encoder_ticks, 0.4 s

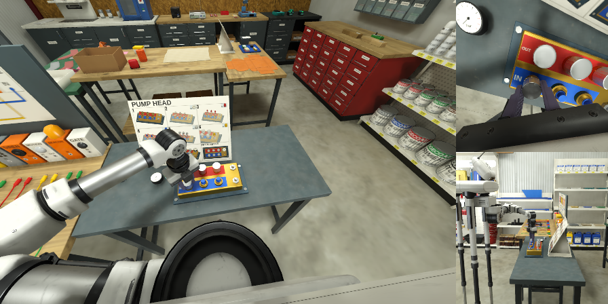R joints -88 97 92 137 87 83 97, 552 110 81, 1 0 -100, 56 -83 1, 33. Torso joints 668. Base. Head -7 50. Camera 247 -10 606, 64 -8 -76, -12 -99 0
1046,3156,3092,3609,3035,2992,3156,33,668,0,0,2048,1968,2613

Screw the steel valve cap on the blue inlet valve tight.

1046,3155,3092,3609,3036,2993,3202,22,668,0,0,2048,1968,2613
